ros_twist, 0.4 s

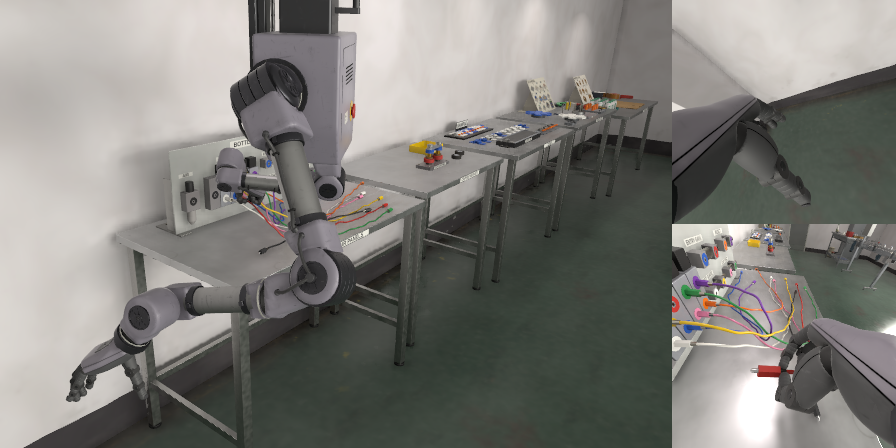R 306 -507 151, 33 -30 -90, -77 -63 -7, 0, tips 14 35 108, 21 52 110, 5 44 68, -12 41 61, -27 38 55. L 311 391 64, 0 0 -100, -100 0 0, 96, tips 15 12 123, 26 -105 124, 5 -106 125, -16 -106 122, -40 -102 103. Base. Camera -229 1215 764, 12 -93 -36, -99 -14 2

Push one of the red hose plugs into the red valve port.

right_twist: {linear: {x: 0.055, y: -0.262, z: 0.011}, angular: {x: 0.00, y: 0.00, z: 0.00}}
right_gripper: {position: 0.000}
right_thumb: {thumb_x: 0.000, thumb_y: 0.000, thumb_z: 0.000}
right_index: {index_x: 0.000, index_y: 0.000, index_z: 0.000}
right_middle: {middle_x: 0.000, middle_y: 0.000, middle_z: 0.003}
right_ring: {ring_x: 0.000, ring_y: 0.000, ring_z: 0.000}
right_little: {little_x: 0.000, little_y: 0.000, little_z: 0.000}
left_twist: {linear: {x: 0.000, y: 0.000, z: 0.000}, angular: {x: 0.00, y: 0.00, z: 0.00}}
left_gripper: {position: 0.096}
left_thumb: {thumb_x: 0.000, thumb_y: 0.000, thumb_z: 0.000}
left_index: {index_x: 0.000, index_y: 0.000, index_z: 0.000}
left_middle: {middle_x: 0.000, middle_y: 0.000, middle_z: 0.000}
left_ring: {ring_x: 0.000, ring_y: 0.000, ring_z: 0.000}
left_little: {little_x: 0.000, little_y: 0.000, little_z: 0.000}
cmd_vel: {linear: {x: 0.000, y: 0.000}, angular: {z: 0.000}}
